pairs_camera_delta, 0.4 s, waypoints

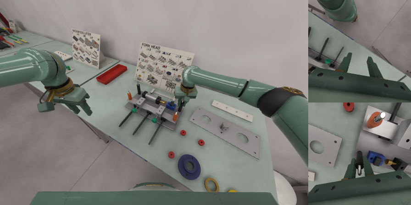R 166 10 622, -1 66 75, -100 0 -1, 21. L -300 38 432, -1 66 75, -99 -12 10, 46. Base. Head 0 49. Camera 555, 0 -66 -75

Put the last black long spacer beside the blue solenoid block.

R: position x=+0 y=+0 z=+0 grip=+13 | L: position x=+0 y=+0 z=+0 | base forward=+0 left=+0 turn_left=+0.0
